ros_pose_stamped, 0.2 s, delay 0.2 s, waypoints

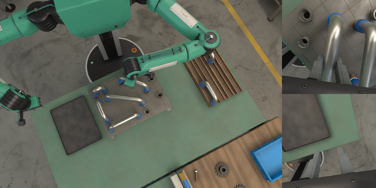R 432 -443 1037, -1 0 -100, 0 -100 0, 35. L 446 72 1029, 0 0 -100, 80 -60 0, 24. Base. Camera 771 20 2081, -23 6 -97, 30 95 -1
right_pose: {position: {x: 0.4319, y: -0.4425, z: 1.0375}, orientation: {x: 1.000, y: -0.002, z: -0.006, w: 0.001}}
right_gripper: {position: 0.0352}
left_pose: {position: {x: 0.4458, y: 0.0720, z: 1.0291}, orientation: {x: 0.893, y: 0.450, z: -0.002, w: 0.002}}
left_gripper: {position: 0.0244}
base: {forward: 0.0000, left: 0.0000, turn_left: 0.000}

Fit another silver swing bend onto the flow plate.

right_pose: {position: {x: 0.4320, y: -0.4424, z: 1.0374}, orientation: {x: 1.000, y: -0.002, z: -0.007, w: 0.001}}
left_pose: {position: {x: 0.4462, y: 0.0727, z: 1.0086}, orientation: {x: 0.893, y: 0.450, z: -0.002, w: 0.001}}
left_gripper: {position: 0.0004}
base: {forward: 0.0001, left: 0.0006, turn_left: 0.000}
